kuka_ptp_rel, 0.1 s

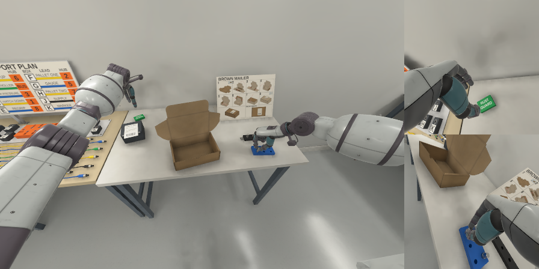R joints 77 78 -78 111 83 -38 -10, 611 -379 909, 0 0 -100, 77 64 0, 0, tips 21 43 153, 24 70 155, 9 56 78. L joints 87 23 -46 46 27 -70 42, 1023 356 997, 0 -1 -100, -88 -48 0, 61, tips 21 -17 153, 30 -99 154, 6 -99 154. Torso joints 510. Base. Head -7 45. Camera 176 -10 1483, 70 -9 -71, -12 -99 0

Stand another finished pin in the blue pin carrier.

R: PTP_REL {A1 -0.10, A2 -0.03, A3 -0.03, A4 -0.05, A5 -0.06, A6 0.12, A7 -0.01}
L: GRIP(60.8)
